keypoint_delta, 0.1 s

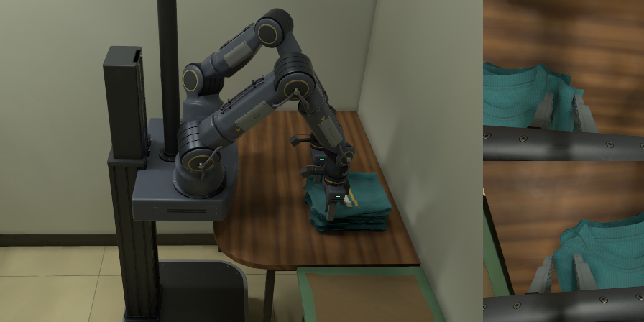R 301 1077 1301, 0 100 0, -3 0 100, 28. L 281 1079 1485, 0 100 0, -2 0 100, 28. Base. Camera 1163, 2 57 82, 100 -3 0

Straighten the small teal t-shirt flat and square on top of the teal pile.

R500501501500500506500500496 L500501498500499497500499506 B500500500
